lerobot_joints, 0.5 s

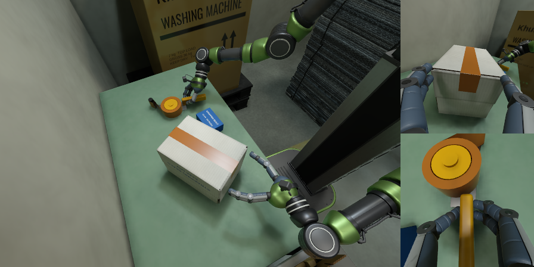R joints 44 19 54 51 -83 28, 553 -497 837, 55 -6 -83, -11 -99 0, 16, tips 0 -16 145, 12 17 145, -12 16 146. L joints 5 1 80 84 -99 -3, 525 31 1007, 57 -81 -13, -81 -58 4, 125, tips 0 72 146, 12 -71 147, -12 -71 146. Torso joints 759. Base. Camera 700 182 1553, -16 -53 -84, -93 36 -5
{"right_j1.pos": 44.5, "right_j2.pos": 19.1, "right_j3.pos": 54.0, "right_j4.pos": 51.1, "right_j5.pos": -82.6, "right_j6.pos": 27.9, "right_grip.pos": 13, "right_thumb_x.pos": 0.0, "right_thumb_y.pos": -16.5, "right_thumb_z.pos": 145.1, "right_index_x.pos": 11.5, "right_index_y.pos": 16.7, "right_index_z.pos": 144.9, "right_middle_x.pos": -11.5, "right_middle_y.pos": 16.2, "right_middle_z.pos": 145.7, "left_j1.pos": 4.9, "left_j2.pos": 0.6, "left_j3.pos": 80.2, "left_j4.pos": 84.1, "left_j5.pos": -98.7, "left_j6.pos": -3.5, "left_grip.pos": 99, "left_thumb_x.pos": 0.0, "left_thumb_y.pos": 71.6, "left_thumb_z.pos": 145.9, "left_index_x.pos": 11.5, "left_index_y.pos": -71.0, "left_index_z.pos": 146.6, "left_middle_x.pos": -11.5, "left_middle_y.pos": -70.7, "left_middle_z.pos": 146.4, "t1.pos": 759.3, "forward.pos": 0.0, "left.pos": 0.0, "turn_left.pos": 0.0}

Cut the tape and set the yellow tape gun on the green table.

{"right_j1.pos": 45.1, "right_j2.pos": 18.9, "right_j3.pos": 51.5, "right_j4.pos": 52.7, "right_j5.pos": -80.7, "right_j6.pos": 23.6, "right_grip.pos": 1, "right_thumb_x.pos": 0.0, "right_thumb_y.pos": 10.1, "right_thumb_z.pos": 131.3, "right_index_x.pos": 11.5, "right_index_y.pos": -4.8, "right_index_z.pos": 136.9, "right_middle_x.pos": -11.5, "right_middle_y.pos": -3.6, "right_middle_z.pos": 137.0, "left_j1.pos": 4.9, "left_j2.pos": 0.7, "left_j3.pos": 80.1, "left_j4.pos": 84.1, "left_j5.pos": -98.7, "left_j6.pos": -3.4, "left_grip.pos": 100, "left_thumb_x.pos": 0.0, "left_thumb_y.pos": 71.9, "left_thumb_z.pos": 145.8, "left_index_x.pos": 11.5, "left_index_y.pos": -71.0, "left_index_z.pos": 147.3, "left_middle_x.pos": -11.5, "left_middle_y.pos": -70.6, "left_middle_z.pos": 147.1, "t1.pos": 759.2, "forward.pos": 0.1, "left.pos": -0.2, "turn_left.pos": 0.0}
